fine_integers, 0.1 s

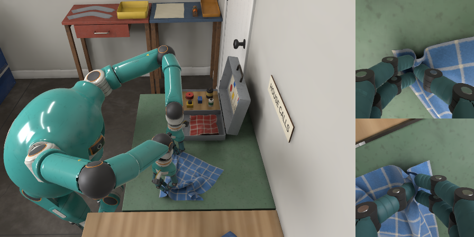R 460 -115 53, 0 -1 -100, -99 14 -1, 0, tips 0 -8 146, 12 8 146, -12 7 147. L 460 106 18, 0 -1 -100, 82 -57 0, 0, tips 0 8 146, 12 -9 147, -12 -6 147. Base. Camera 649 -796 1014, -14 74 -66, 98 17 -2
46015,-11516,5304,20600,-23673,180,0,0,-756,14600,1152,773,14632,-1152,684,14750,45986,10555,1787,27831,14481,-68,0,0,798,14614,1151,-901,14676,-1152,-564,14709,0,0,0

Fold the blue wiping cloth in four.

48236,-11475,4504,21214,-23128,181,45,0,210,14182,1151,231,14433,-1152,-190,14397,45996,10614,1478,27842,14528,-96,23,0,-241,14140,1151,-232,14420,-1152,262,14397,4,3,0
